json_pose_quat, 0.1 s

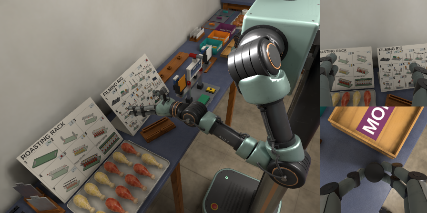R 345 -700 38, 15 -32 -94, -87 -49 2, 24, tips 0 -21 145, 12 21 146, -12 19 147. L 452 237 383, 98 -7 -18, -10 -99 -11, 126, tips 0 75 145, 12 -74 147, -12 -74 147. Base. Camera -8 746 1000, 43 -57 -69, -85 -51 -11
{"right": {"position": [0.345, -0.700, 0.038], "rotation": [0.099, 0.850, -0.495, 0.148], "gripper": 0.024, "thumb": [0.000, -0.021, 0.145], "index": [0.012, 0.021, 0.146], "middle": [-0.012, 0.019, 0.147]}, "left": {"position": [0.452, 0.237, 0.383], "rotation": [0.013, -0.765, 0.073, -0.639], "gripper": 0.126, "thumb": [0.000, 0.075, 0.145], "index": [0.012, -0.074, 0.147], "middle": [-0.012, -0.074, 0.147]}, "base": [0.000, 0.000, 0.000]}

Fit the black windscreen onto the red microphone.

{"right": {"position": [0.345, -0.692, 0.052], "rotation": [0.151, 0.881, -0.426, 0.139], "gripper": 0.009, "thumb": [0.000, -0.009, 0.141], "index": [0.012, 0.011, 0.143], "middle": [-0.012, 0.010, 0.144]}, "left": {"rotation": [0.012, -0.765, 0.072, -0.640]}}
